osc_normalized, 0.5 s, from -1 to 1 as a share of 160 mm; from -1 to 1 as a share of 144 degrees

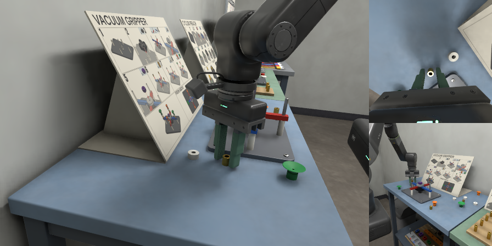R 475 249 17, 0 0 -100, 84 -55 0, 28. Camera 426 703 257, 27 -89 -36, -95 -31 5

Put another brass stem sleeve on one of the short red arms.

[0.000, -0.001, -0.008, 0.000, 0.000, 0.000, 0.85]
